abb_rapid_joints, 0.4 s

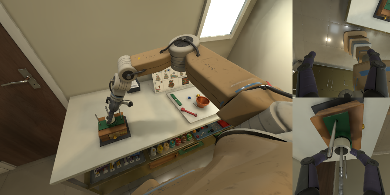R joints 101 21 -112 87 -48 7 11, 489 -95 135, 21 35 -91, -86 51 0, 41, tips 0 -29 146, 0 29 146. L joints 170 22 -143 100 -76 65 -129, 317 299 437, 0 0 -100, 0 -100 0, 126, tips 0 75 146, 0 -74 147. Torso joints 516. Base. Head -36 42. Camera 88 -48 593, 60 -44 -67, -58 -81 0
T_ROB_R: MoveAbsJ [101.1,20.6,-111.5,87.1,-48.2,6.7,10.6], vmax, fine, tool0;
T_ROB_R: g_MoveTo 41.3;
T_ROB_R: Set_thumb [0.0,-29.1,145.6];
T_ROB_R: Set_index [0.0,28.9,146.2];
T_ROB_L: MoveAbsJ [170.1,21.5,-143.2,100.2,-76.2,65.4,-129.4], vmax, fine, tool0;
T_ROB_L: g_MoveTo 126.1;
T_ROB_L: Set_thumb [0.0,74.6,146.0];
T_ROB_L: Set_index [0.0,-74.0,146.6];
Set_torso [516.1];
Set_base [0.0,0.0,0.0];
Set_head [-35.7,41.8];

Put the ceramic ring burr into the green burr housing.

T_ROB_R: MoveAbsJ [98.9,20.7,-112.1,86.6,-46.6,5.1,9.5], vmax, fine, tool0;
T_ROB_R: g_MoveTo 26.3;
T_ROB_R: Set_thumb [0.0,-6.5,138.5];
T_ROB_R: Set_index [0.0,-2.5,135.0];
